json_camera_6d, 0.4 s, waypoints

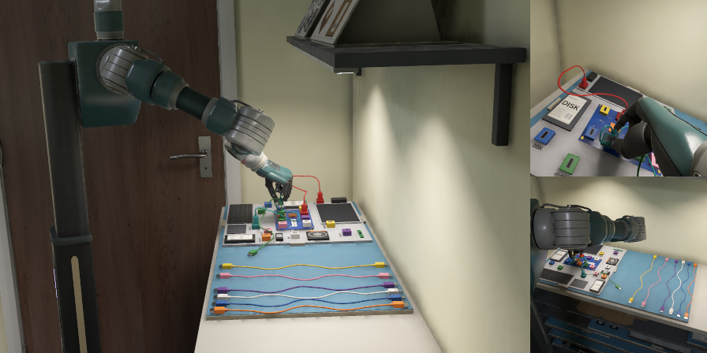R 47 64 1959, 7 87 49, 100 -6 -4, 4, tips 15 33 125, 16 60 125, 7 45 63, -10 43 56, -22 42 51. Camera 593, -3 -97 -23
{"arm": {"position": [0.047, 0.064, 1.959], "rotation": [0.002, -0.494, 0.869, 0.997, -0.061, -0.037], "gripper": 0.004, "thumb": [0.015, 0.033, 0.125], "index": [0.016, 0.060, 0.125], "middle": [0.007, 0.045, 0.063], "ring": [-0.010, 0.043, 0.056], "little": [-0.022, 0.042, 0.051]}}

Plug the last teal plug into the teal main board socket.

{"arm": {"position": [0.046, 0.063, 1.953], "rotation": [0.017, -0.619, 0.785, 0.998, -0.038, -0.052], "gripper": 0.000, "thumb": [0.016, 0.043, 0.122], "index": [0.018, 0.050, 0.122], "middle": [0.007, 0.045, 0.064], "ring": [-0.010, 0.043, 0.057], "little": [-0.021, 0.042, 0.050]}}
